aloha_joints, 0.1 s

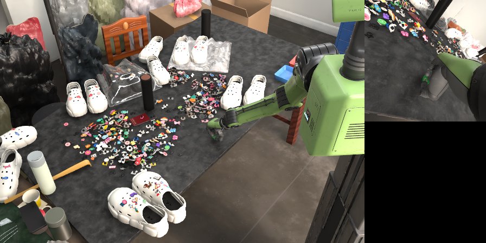R joints -9 34 54 -27 64, 310 -549 10, -3 -2 -100, 59 -81 0, 8, tips 18 29 106, 18 61 107, 6 43 72, -10 40 64. Torso joints 873. Camera 497 752 1301, -2 -74 -67, -100 5 -3
[-0.149, 0.597, 0.936, -0.477, 1.118, 0.08, 0.018, 0.029, 0.106, 0.018, 0.061, 0.107, 0.006, 0.043, 0.072, -0.010, 0.040, 0.064, 0.873]

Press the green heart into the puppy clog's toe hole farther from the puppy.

[-0.202, 0.624, 1.149, -0.673, 1.196, 0.05, 0.018, 0.032, 0.105, 0.018, 0.059, 0.106, 0.006, 0.043, 0.070, -0.010, 0.040, 0.062, 0.873]
